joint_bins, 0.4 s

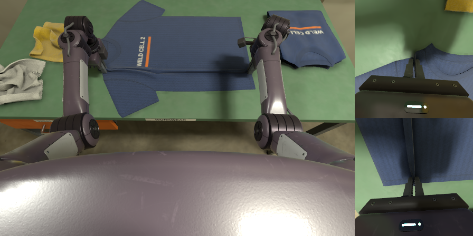R joints 35 5 2 62 26 -98 59, 609 -316 815, 0 0 -100, 100 0 0, 5. L joints 35 6 11 62 -12 -97 -90, 614 319 814, 0 0 -100, 100 1 0, 5. Torso joints 733. Base. Head 0 66. Camera 114 0 1420, 40 0 -91, 0 -100 0

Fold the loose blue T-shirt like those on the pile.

125 129 127 136 129 124 128 16 127 127 130 135 128 124 126 15 128 128 128 128 128 128
